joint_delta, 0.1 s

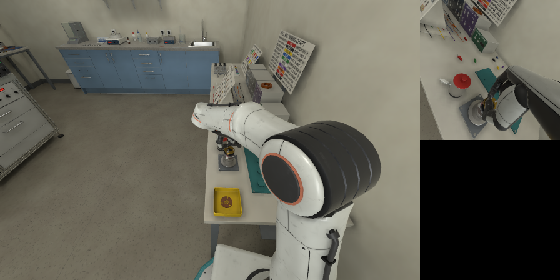R joints -36 16 102 -66 77 83, 591 208 116, 3 -3 -100, 66 -75 4, 0, tips 25 50 154, 26 78 157, 9 64 89, -15 61 79, -31 59 72. Torso joints 459. Camera 22 176 682, 72 17 -68, 23 -97 0

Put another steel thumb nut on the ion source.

R499502501499498504501t501506498i501494497m500500500r500501500l501500501
